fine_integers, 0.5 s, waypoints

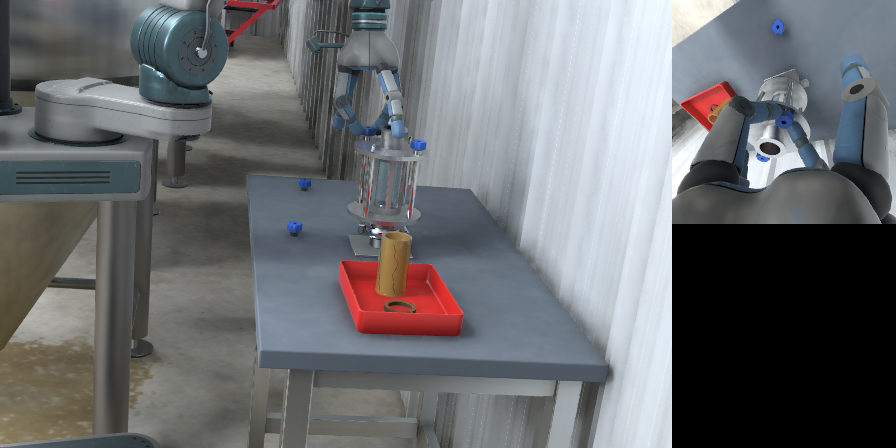R 528 -62 205, 2 -17 -99, 99 14 0, 18, tips 0 -17 156, 98 0 156, 0 20 156, -97 0 156. Camera -151 -1603 577, 36 88 -31, 93 -35 10
52837,-6230,20544,19680,22748,-1690,1797,0,-1738,15635,9807,0,15565,0,1959,15630,-9708,0,15576

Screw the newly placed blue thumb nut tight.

52860,-6321,20652,19570,22832,-1678,3606,0,-2877,15703,10634,0,15065,0,2973,15688,-10608,0,15076
